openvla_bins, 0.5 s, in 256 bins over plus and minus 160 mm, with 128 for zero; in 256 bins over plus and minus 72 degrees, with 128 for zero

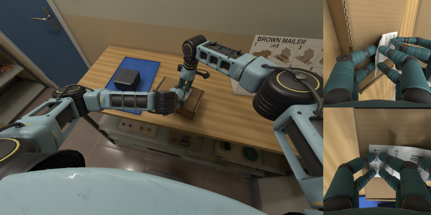R 123 -108 638, 1 52 86, -46 76 -46, 4, tips 19 -10 131, 19 10 131, -19 10 131, -19 -10 131. L 82 -51 593, 32 -15 93, 32 -91 -26, 2, tips 19 11 129, 19 -7 128, -19 -8 128, -19 8 129. Base. Head 14 57. Camera 1427, 0 -54 -84

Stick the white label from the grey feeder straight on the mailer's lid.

128 128 128 128 128 128 12 128 128 128 128 128 128 128 128 128 128 128 128 126 129 123 128 128 128 18 128 130 128 128 124 128 128 123 128 128 131 128 128 128 128 128 128
